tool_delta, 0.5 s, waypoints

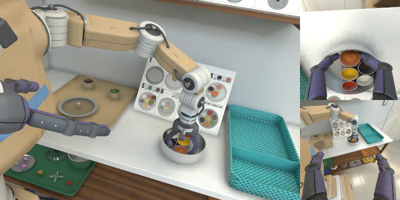R -105 203 306, 44 47 76, 84 8 -54, 126, tips 0 -74 146, 0 74 147. L 188 614 707, 1 100 3, -96 0 27, 51, tips 0 34 146, 0 -34 147. Base. Camera 659, 6 50 87, 99 -12 0

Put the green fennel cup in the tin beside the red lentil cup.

R500500500500500500500 L484519460500497503507t500504500i500497500 B500500500
